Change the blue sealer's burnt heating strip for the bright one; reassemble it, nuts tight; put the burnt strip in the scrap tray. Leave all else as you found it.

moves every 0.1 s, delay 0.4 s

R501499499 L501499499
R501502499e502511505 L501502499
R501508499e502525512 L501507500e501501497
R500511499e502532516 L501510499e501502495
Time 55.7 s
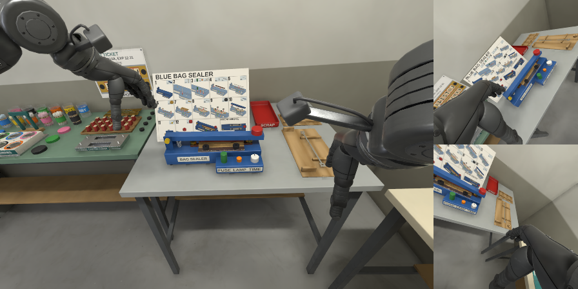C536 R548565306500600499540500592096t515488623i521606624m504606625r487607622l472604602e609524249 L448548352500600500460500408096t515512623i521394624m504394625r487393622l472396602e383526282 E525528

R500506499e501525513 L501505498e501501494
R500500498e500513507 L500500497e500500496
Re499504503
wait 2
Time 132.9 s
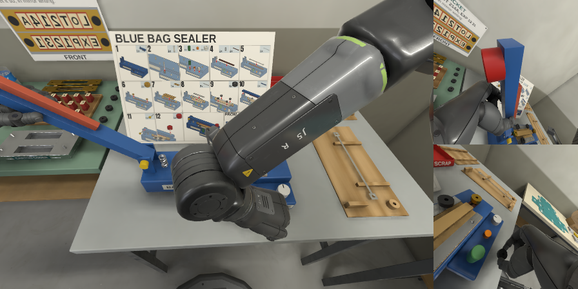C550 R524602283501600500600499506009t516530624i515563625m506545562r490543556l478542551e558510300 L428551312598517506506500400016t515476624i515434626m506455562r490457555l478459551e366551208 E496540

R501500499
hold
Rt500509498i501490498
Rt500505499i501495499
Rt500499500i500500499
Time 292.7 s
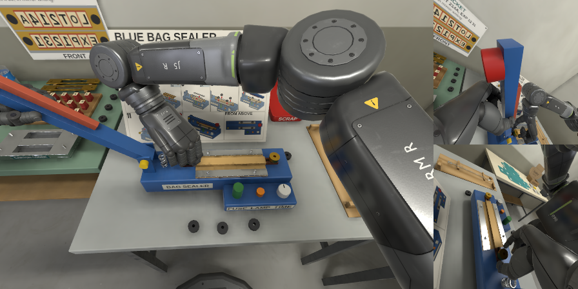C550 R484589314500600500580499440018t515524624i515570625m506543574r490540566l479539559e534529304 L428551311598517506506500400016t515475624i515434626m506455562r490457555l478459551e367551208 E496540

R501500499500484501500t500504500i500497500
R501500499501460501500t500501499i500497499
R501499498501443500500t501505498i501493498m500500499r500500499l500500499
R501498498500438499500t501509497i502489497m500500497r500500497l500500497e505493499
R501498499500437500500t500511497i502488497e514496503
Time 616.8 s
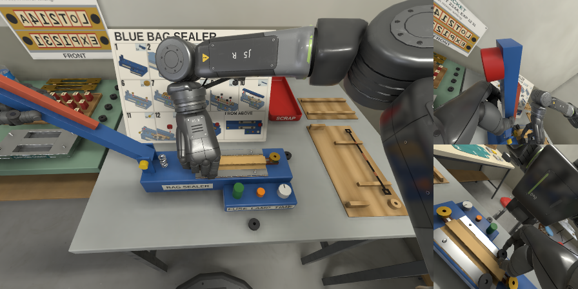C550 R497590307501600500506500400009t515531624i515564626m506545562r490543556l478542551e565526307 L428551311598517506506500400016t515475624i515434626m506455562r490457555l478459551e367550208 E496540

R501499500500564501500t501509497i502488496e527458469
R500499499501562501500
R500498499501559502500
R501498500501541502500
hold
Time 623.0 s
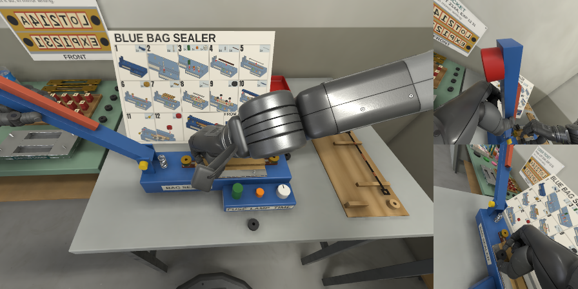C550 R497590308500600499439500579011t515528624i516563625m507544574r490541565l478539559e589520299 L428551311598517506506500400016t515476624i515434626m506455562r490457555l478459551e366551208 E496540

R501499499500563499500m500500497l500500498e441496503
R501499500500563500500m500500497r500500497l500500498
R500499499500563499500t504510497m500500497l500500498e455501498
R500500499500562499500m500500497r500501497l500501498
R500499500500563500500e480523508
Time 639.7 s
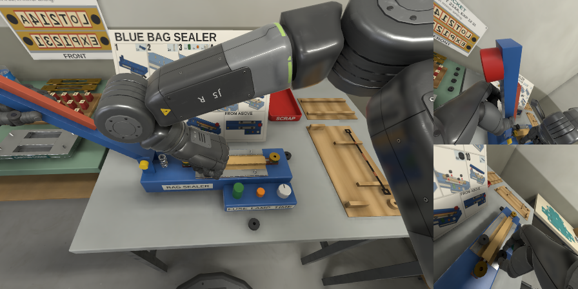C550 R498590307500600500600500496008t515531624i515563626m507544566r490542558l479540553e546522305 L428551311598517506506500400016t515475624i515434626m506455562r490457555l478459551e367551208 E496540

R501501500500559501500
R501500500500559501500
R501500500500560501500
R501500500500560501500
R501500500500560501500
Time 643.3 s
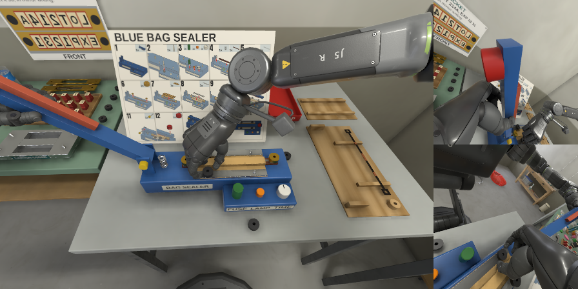C550 R497591307500600500417500445018t515524625i515570625m506544574r490540566l478539559e584517299 L428551311598517506506500400016t515475624i515434626m506455562r490457555l478459551e366551208 E496540

hold
Rt500506500i500496500
R501499499500504500500t500500499i500496500
R501499499500524500500t500500499i500496500
R501499499501542500500i500496500
R502498498501534501500t501506499i500497499m500500499r500500499
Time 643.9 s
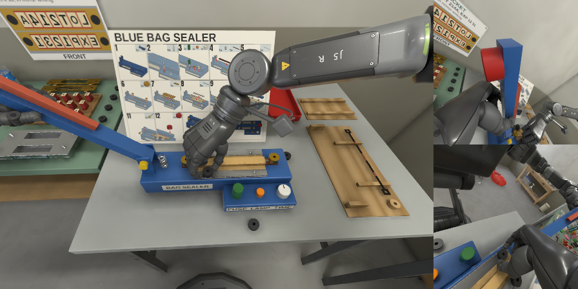C550 R497591307500600500417500445013t515528625i515568625m506544574r490540566l478539559e584517299 L428551311598517506506500400016t515475624i515434626m506455562r490457555l478459551e366551208 E496540

R501498498500514501500t502513497i502491497m500500497r500500497l500500498
R501499500t502516496i502487495l501500497
Rm500500497r500500497
R501499499500504500500t501515496i502487496m500500497r500500497l501501498
R500499498500524500500m500500497r500500497l501501498
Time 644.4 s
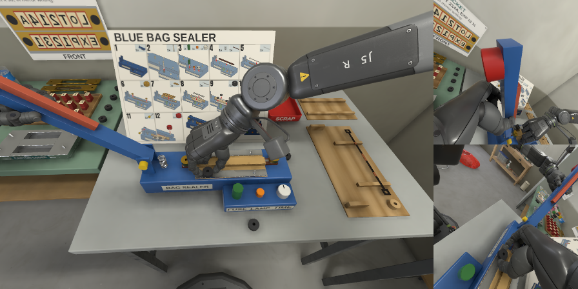C550 R497591307500600501401500484010t514529624i515564625m506544574r490540566l478539559e586506292 L428551311598517506506500400016t515475624i515434626m506455562r490457555l478459551e366551208 E496540

R499499498500542500500m500500497r500500497l500500498
R501498499501534501500t503516495i501486496m500500497r500500497l500500498
Rt507517495i501487496m500500497l500500498
Rt509517495m500500497r500501497l500501498
hold
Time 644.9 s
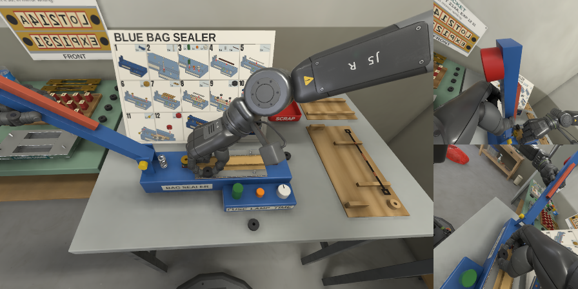C550 R497592307501600499400501507008t512530624i516563625m507544569r490540561l479540555e577494284 L428551311598517506506500400016t515475624i515434626m506455562r490457555l478459551e366551208 E496540

Rt509517495m500500497l500501498
Rt507513497i501490497m500500498
R501499500500501499500t502504499i500497499m500500501l500500501
Rt500499500i500501500r500500501
Rt500499500i500501500
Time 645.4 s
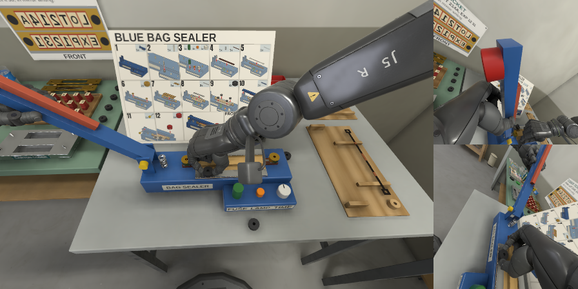C550 R497592307500600500404500528008t511531624i516563625m507544565r491541557l479541552e574490281 L428551311598517506506500400016t515475624i515434626m506455562r490457555l478459551e366551208 E496540

R501498499500499501500t500498500i500501500
R502489499500492500500t500498500i500502500
R504480500500482500500t501495500i500505500m500500501r500500501l500499501
R510480503500466500500t502495500m500499505r500499504l501498503
R517487506500452500500t503496500i499504500m500500506
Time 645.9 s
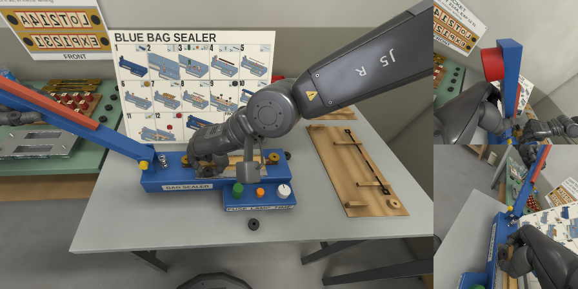C550 R497591307501600500404501528011t511528624i516565625m507544565r491541558l478541553e573489281 L428551311598517506506500400016t515475624i515434626m506455562r490457555l478459551e366551208 E496540

R522493510500444500500t503498500m500500506r500499503l501498503e523560534
R523495510500442500500m500500504r499500502l500500502e501544528
R523497508500441500500r499500502l500500502e485532525
R523499508500442499500r500500502e476523522
R524500508499441499500m499500501r500500502l500500502e470516519
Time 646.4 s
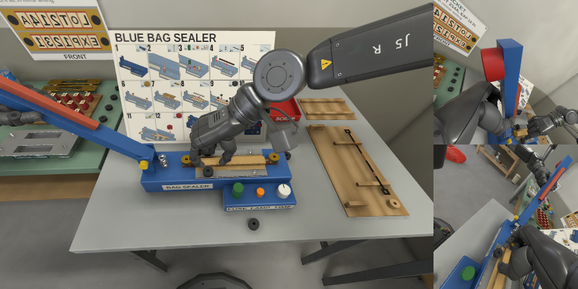C550 R502584309501600500403501474019t513523624i516570625m507543570r491540561l479539555e592511293 L428551311598517506506500400016t515475624i515434626m506455562r490457555l478459551e366551208 E496540

R523499508499442499500r500500502
R523500508500442499500
R523499509500441499500e473500507
R523499509500441499500e474483499
R523499508501442499500e477470492
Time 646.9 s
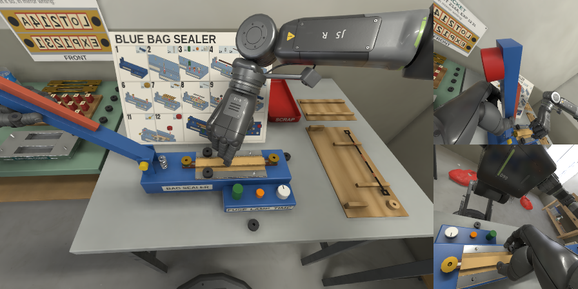C550 R512584314500600501464501407019t514523624i515571625m507543574r490540564l479539558e584522302 L428552312598517506506500400016t515475624i515434626m506455562r490457555l478459551e366551208 E496540

R523498508501442499500e485468488
R524499508501441498500e495471486
R525500509501441498500e508478486
R524499509500441499500e522487487
R524499509500442499500e534493486 Lt502486496i503516495
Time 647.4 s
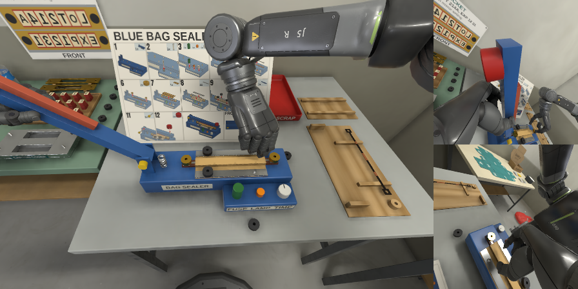C550 R525583319499600500570501429019t514522624i515571625m506543574r490540565l479539559e571514301 L428551311598517506506500400016t515475624i515434626m506455562r490457555l478459551e367550208 E496540

R524499509501441500500e544497482
R523499508501442500500e553505479
R523500507500442500500e562515474
R523502508500442499500e566523468
R523505508501443499500e566529461
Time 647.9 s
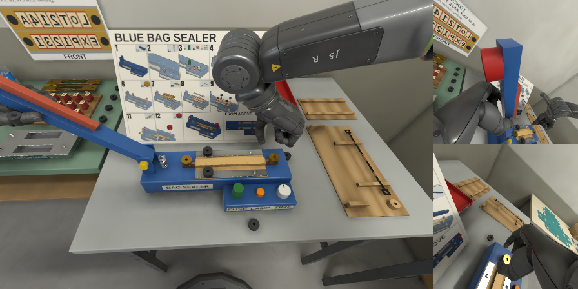C550 R538583325500600500597500525019t514522624i515571625m506543574r490540565l479539559e585508294 L428551311598517506506500400016t515476624i515434626m506455562r490457555l478459551e366551208 E496540

R520509507501444500500e560535458
R516513505501446500500e550537459
R511515504501450500500
R507516502500455500500
R504517501500460500500
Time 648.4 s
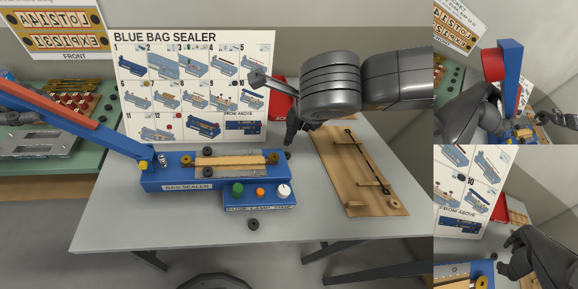C550 R549585330501600500528500596019t514522624i515571625m506543574r490540565l479539559e618521277 L428551311598517506506500400017t515476624i515435626m506455562r490457555l478459551e366551208 E496540

R502522501500475501500 Li501514496
R502525500500489501500e504516500
R501519499500497500500e502513502
R501511499e501506501
Re500502501
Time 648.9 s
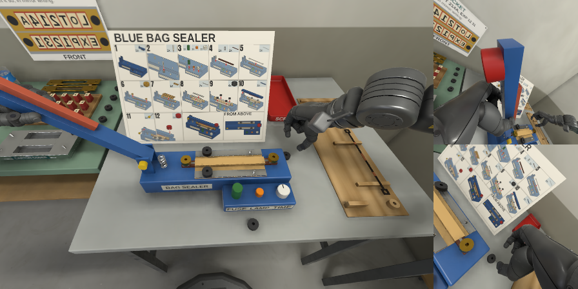C550 R553593332501600500454500589019t514522624i515571625m506543574r490540565l479539559e629533267 L428551311598517506506500400017t515476624i515435626m506455562r490457555l478459551e366551208 E496540

hold
hold
hold
hold
hold
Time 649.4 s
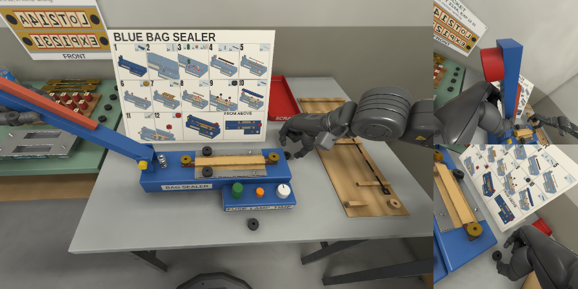C550 R553601332501600500445500584019t514522624i515571625m506543574r490540565l479539559e630537267 L428551311598517506506500400016t515476624i515434626m506455562r490457555l478459551e366551208 E496540

hold
R500506500
R499512500
R500514500
R501512500
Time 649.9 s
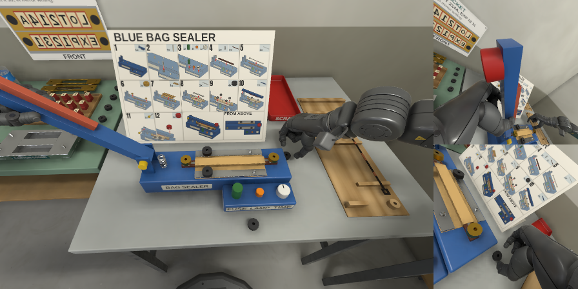C550 R553601332501600500445500584019t514522624i515571625m506543574r490540565l479539559e630537267 L428551311598517506506500400016t515476624i515434626m506455562r490457555l478459551e366551208 E496540

R501507499
hold
hold
hold
Rt501504500i500496500
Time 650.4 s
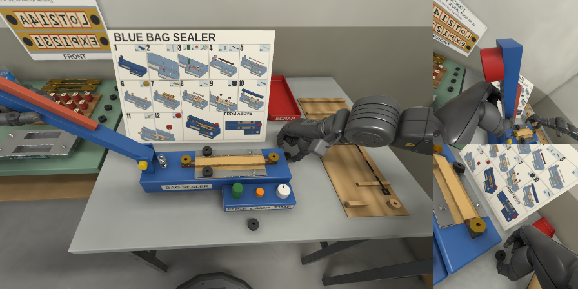C550 R553607332501600500445500584019t514522624i515571625m506543574r490540565l479539559e629539268 L428551311598517506506500400016t515476624i515434626m506455562r490457555l478459551e366551208 E496540

hold
Ri500496500
Rt500503500i500496500
Ri500496500
Rt500503500i500496500
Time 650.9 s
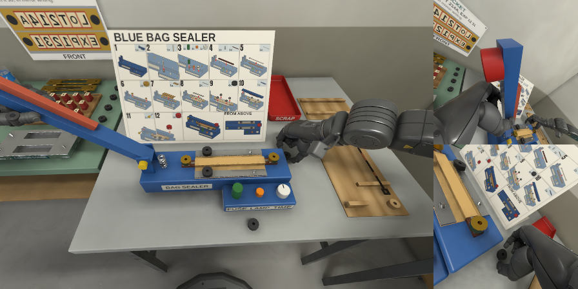C550 R553607332501600500445500584017t515524624i515569625m506543574r490540565l479539559e629539268 L428551311598517506506500400016t515476624i515434626m506455562r490457555l478459551e366551208 E496540

Rt500503500i500496500
Rt500501500i500498500
R500497500t500502500i500496499
R500486500t501507498i501492497m500500498r500501498l500501498
R500471499500499500500t501511497i501489496m501500497r500500497l501500497
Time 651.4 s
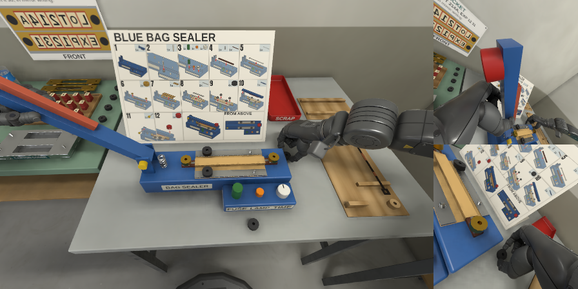C550 R553607332501600500445500584010t515528624i515564626m506543574r490540565l479539559e629539268 L428551311598517506506500400016t515476624i515434626m506455562r490457555l478459551e366551208 E496540

R497456498500497500500i501491497r500500497l501501497e501485493
R490449496500494500500t501511497i502491497m500500497r500500497l501501498e498481497
R474457493500490500500m500500497r500500497l501501498e490479509
R458471489500487500500m500500497l500500498e482479521
R448486486500486500500m500500497r500500497l500500498e476479528
R447496486500486501500e474482529
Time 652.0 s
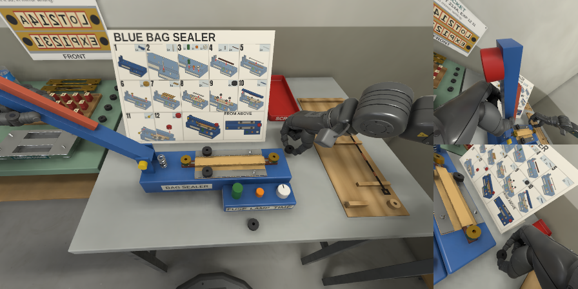C550 R552596332500600500444500583009t515529624i515562625m507543571r490540563l479539556e630536267 L428551311598517506506500400016t515476624i515434626m506455562r490457555l478459551e366551208 E496540

R459506489500487501500m500500497r500501497l500501498
R473510492500488501500
R488510496500492501500m500500497l500501498
R497507498m500501498r499501499
R501503499
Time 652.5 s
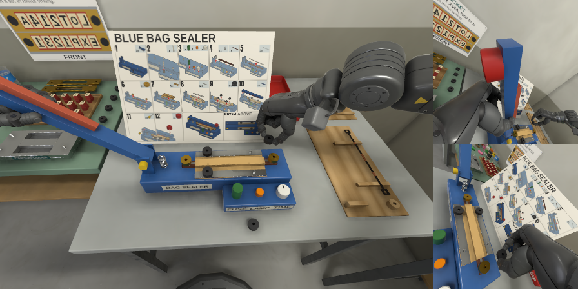C550 R531584326501600500427500569009t515529624i516562625m507543567r490540559l479540553e620526277 L428551311598517506506500400016t515476624i515434626m506455562r490457555l478459551e366551208 E496540

hold
Ri500490498m500501499r500502499
hold
hold
hold
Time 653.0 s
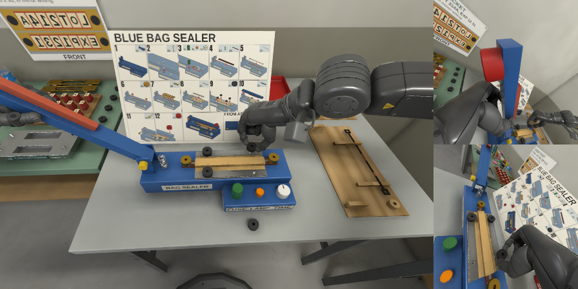C550 R524588324500600500420500559009t515529624i516562625m507544563r490541556l478541551e616526282 L428551311598517506506500400016t515476624i515434626m506455562r490457555l478459551e366551208 E496540

Lt503485497
hold
hold
hold
hold
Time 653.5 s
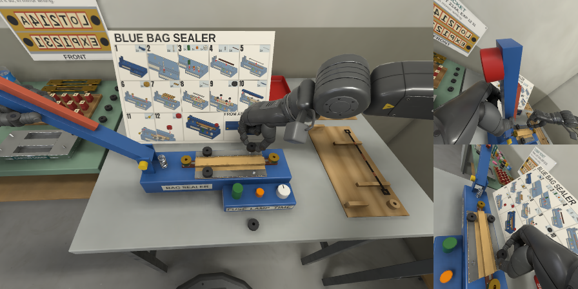C550 R524588324500600500420500560009t515529624i515563626m507545562r490543556l478541551e616526282 L428551311598517506506500400016t515476624i515434626m506455562r490457555l478459551e366551208 E496540

R501501499
R500503499
R500504499
R501504499
R501503499
R501502499
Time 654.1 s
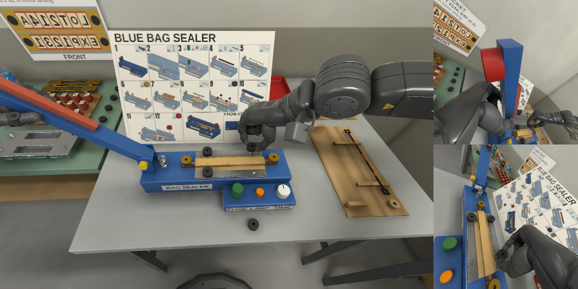C550 R524589324500600500420500560009t515529624i515563626m507545562r490543556l478541551e616527282 L428551311598517506506500400016t515476624i515434626m506455562r490457555l478459551e366551208 E496540

hold
hold
R501501499499515499500
R501501499499531499500e491494507
R501500499500538500500
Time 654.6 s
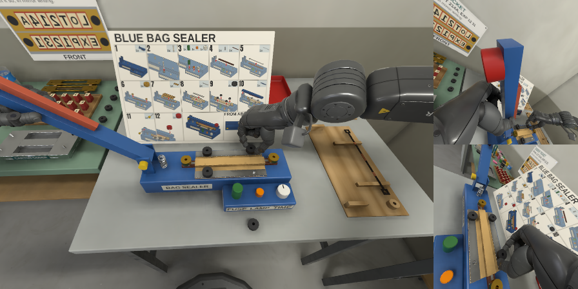C550 R524590324500600500420499560009t515529624i515562625m507545562r490543556l478541551e616527283 L428551311598517506506500400016t515476624i515434626m506455562r490457555l478459551e366551208 E496540

R501500499500542500500
R501501499500548500500e465483522
R501501500500554500500
R501500500500558500500e444480527
R501501500500561499500
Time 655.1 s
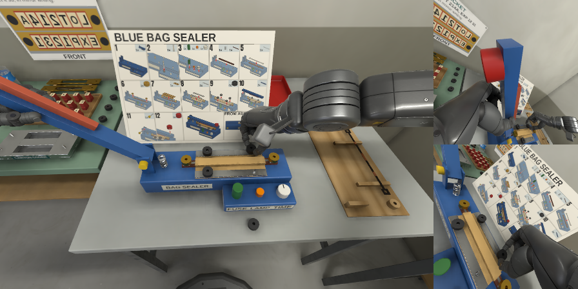C550 R524590324500600499457501590009t514529624i515563625m507545562r490543556l478541551e611524286 L428551311598517506506500400016t515476624i515434626m506455562r490457555l478459551e366551208 E496540

R501500500500563499500
R501501500500563499500e446497519
R501501500500563499500e448490510
R501500500500563499500e453489505
R501500500500564500500
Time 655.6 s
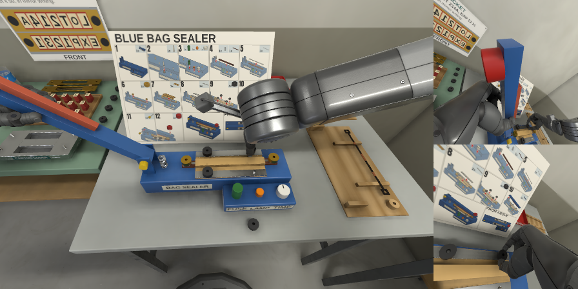C550 R524590324500600500556501583010t513529624i515562625m507545562r490543556l478541551e585516299 L428551312598517506506500400016t515476624i515434626m506455562r490457555l478459551e366551209 E496540

R501500500500564500500t505511498e479508507
R501501500500563500500
R501500501500564500500
R501501501500563500500
R501501501500564500500
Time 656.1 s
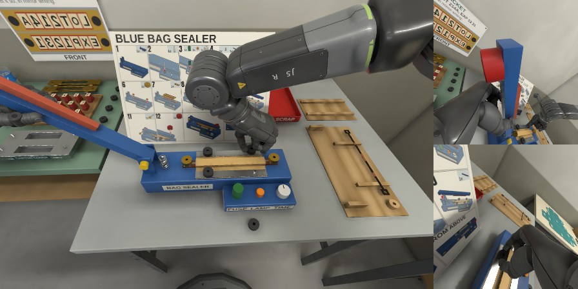C550 R524590324500600500599500486009t513529624i515562625m507545562r490543556l478541551e566515303 L428551312598517506506500400016t515476624i515434626m506455562r490457555l478459551e366551209 E496540

R502501500500564501500
R502500501501563501500
R502500501500563500500
R502500500500564500500
R502500500500564501500t503508498i502488496
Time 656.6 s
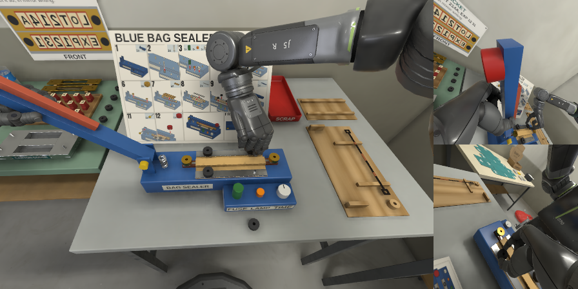C550 R524590324501600500541500409009t514531624i515564626m507545562r490543556l478541551e569520305 L428551311598517506506500400016t515476624i515434626m506455562r490457555l478459551e367551208 E496540

R502500500501563501500e551499475
R502500500501563501500e552503471
R502500500500563501500
R501500500500563501500
R501499499500554501500
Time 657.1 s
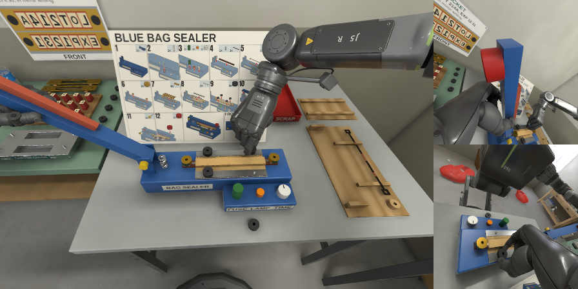C550 R524590324501600500436500424009t516531624i515564626m507545562r490543556l478541551e589520299 L428551311598517506506500400016t515476624i515434626m506455562r490457555l478459551e366551208 E496540

R501499499501532502500t500508498
hold
hold
hold
hold
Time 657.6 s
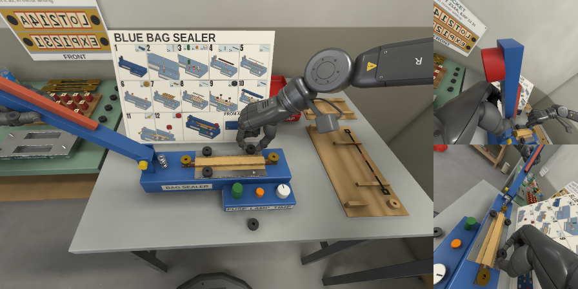C550 R524590324500600500402500518009t516530624i515563625m507545562r490543556l478541551e605509282 L428551311598517506506500400016t515476624i515434626m506455562r490457555l478459551e366551208 E496540

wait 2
R501498499t500506498i501494498
R501497498500497500500t500501500i500499500e504507502
R501498498500481500500t500499500i500501500e509526511
R501498499500464500500t500498500i500501500
R502499500500452500500t500498500i500502500
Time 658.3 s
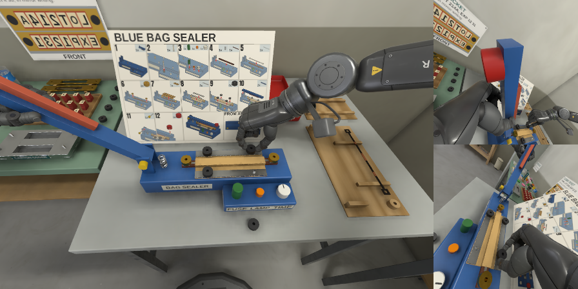C550 R524590324500600500402500519009t516530624i515563625m507545562r490543556l478541551e605509282 L428551311598517506506500400016t515476624i515434626m506455562r490457555l478459551e366551208 E496540

R501499499500444499500t500497500i500502500
R501500498500440499500t500497500i500502500
R501500498500438500500
R501499499499437500500m500499504r500498504l500500502e451508528
R501499499500437499500i500501500m500498507l500499503e448499522
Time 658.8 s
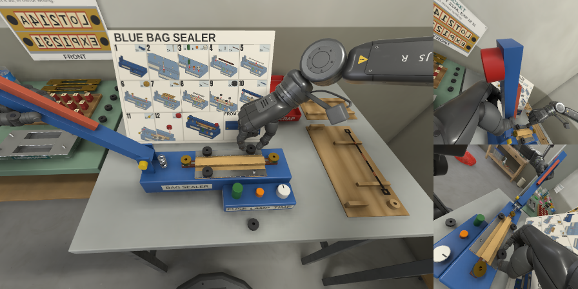C550 R524590324500600500406500465014t516527624i515567625m507545562r490543556l478541551e603523292 L428551311598517506506500400016t515476624i515434626m506455562r490457555l478459551e366551208 E496540

R501499499500437499500i500501500m500499508r500498507l501498506
R501499499500438499500i500501500m500500506e458495510
R502500499500437499500m500500505r500500504l500500503e463490505
R502499499501438499500m500500502r500500502l500500502e469479498
R501499499501437499500m499500502r500500502l500500502e477478495
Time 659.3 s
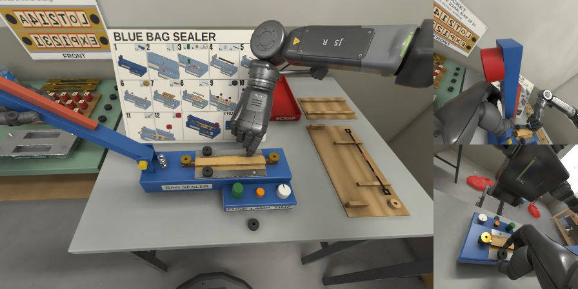C550 R524590324500600500479500402017t515524624i515568625m507544566r490541559l478541553e584527303 L428551311598517506506500400016t515476624i515434626m506455562r490457555l478459551e366550208 E496540

R501498499501438500500e485476492
R501499499500438500500r500500502e493476490
R502498499500437500500
R501499499500438500500e515485490
R501499499500439500500
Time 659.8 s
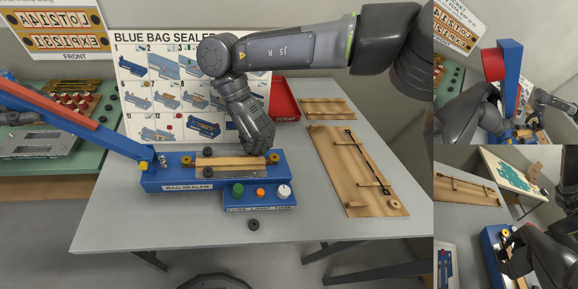C550 R524590324500600500586500448017t515524624i515570625m506543573r490541565l478539559e567518304 L428551311598517506506500400016t515476624i515434626m506455562r490457555l478459551e367551208 E496540

R501499499500438500500
R501499499501438500500
R501498499501438500500
R501499499500438500500
R501499499500440500500
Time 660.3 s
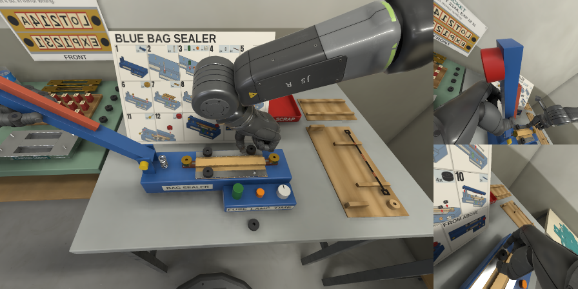C550 R524590324500600499584500555017t515524624i515570626m506543574r490541566l478539559e577511299 L428551312598517506506500400016t515476624i515434626m506455562r490457555l478459551e367551208 E496540

R501499499500443501500
R501499499501448501500
R501499500501455501500e532516480
R502499501500459501500
R502499501500463501500
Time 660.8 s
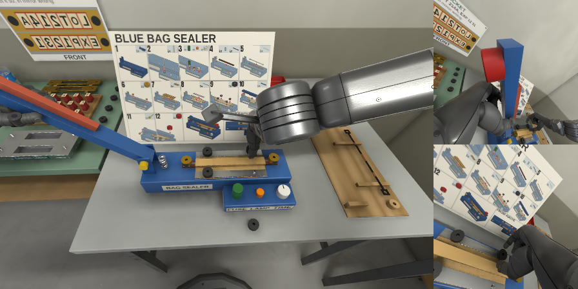C550 R524590324501600499499501600017t515524624i515570626m506543574r490541566l478539559e599516291 L428551312598517506506500400016t515476624i515434626m506455562r490457555l478459551e366551208 E496540

R501498501500474501500
R501499500500488501500
R501499500
hold
Rt500501500i500499500
